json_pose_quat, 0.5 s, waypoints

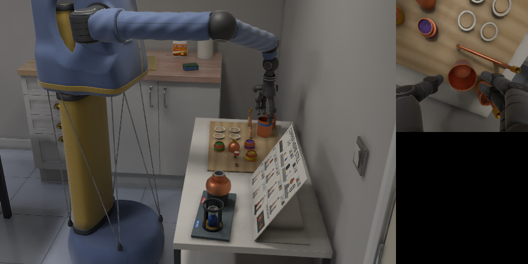R 779 186 120, -1 0 -100, -57 82 0, 81, tips 0 -52 177, 15 51 178, -15 51 178. Base. Camera 1086 -1845 994, -28 86 -43, 95 32 2
{"arm": {"position": [0.779, 0.186, 0.120], "rotation": [0.003, 0.299, -0.954, -0.001], "gripper": 0.081, "thumb": [0.000, -0.052, 0.177], "index": [0.015, 0.051, 0.178], "middle": [-0.015, 0.051, 0.178]}, "base": [0.000, 0.000, 0.000]}

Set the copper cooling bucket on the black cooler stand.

{"arm": {"position": [0.779, 0.186, 0.096], "rotation": [0.002, 0.299, -0.954, -0.001], "thumb": [0.000, -0.053, 0.177]}}
